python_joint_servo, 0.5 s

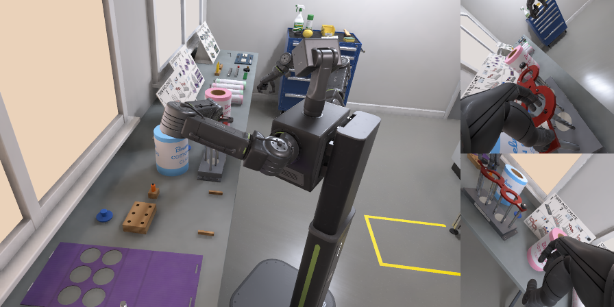R joints -30 109 19 79 139 -57 -56, 502 -482 1046, 0 0 -100, 77 64 0, 20, tips 14 16 91, 14 61 91, 5 36 62, -9 33 56, -18 33 50. L joints 109 30 -113 113 78 -39 37, 470 -15 999, 0 0 -100, -57 82 0, 43, tips 16 -13 105, 20 -68 105, 5 -69 105, -8 -34 55, -18 -33 50. Torso joints 720. Base. Camera -307 982 1735, 48 -69 -55, -80 -60 5
right.servo_j([-0.521, 1.900, 0.323, 1.371, 2.429, -0.997, -0.984])
right.gripper.move(0.020)
right.move_thumb(0.014, 0.016, 0.091)
right.move_index(0.014, 0.061, 0.091)
right.move_middle(0.005, 0.036, 0.062)
right.move_ring(-0.009, 0.033, 0.056)
right.move_little(-0.018, 0.033, 0.050)
left.servo_j([1.907, 0.529, -1.971, 1.981, 1.365, -0.681, 0.638])
left.gripper.move(0.043)
left.move_thumb(0.016, -0.013, 0.105)
left.move_index(0.020, -0.068, 0.105)
left.move_middle(0.005, -0.069, 0.105)
left.move_ring(-0.008, -0.034, 0.055)
left.move_little(-0.018, -0.033, 0.050)
torso.move(0.720)
base.move(0.000, 0.000, 0.000)

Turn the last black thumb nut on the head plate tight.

right.servo_j([-0.526, 1.900, 0.325, 1.367, 2.432, -0.998, -0.988])
right.move_thumb(0.013, 0.016, 0.090)
right.move_index(0.013, 0.061, 0.091)
right.move_ring(-0.009, 0.034, 0.055)
left.servo_j([1.906, 0.535, -1.987, 1.917, 1.443, -0.658, 0.527])
left.gripper.move(0.049)
left.move_thumb(0.008, -0.007, 0.104)
left.move_middle(0.006, -0.069, 0.105)
left.move_ring(-0.008, -0.034, 0.054)
left.move_little(-0.018, -0.033, 0.049)
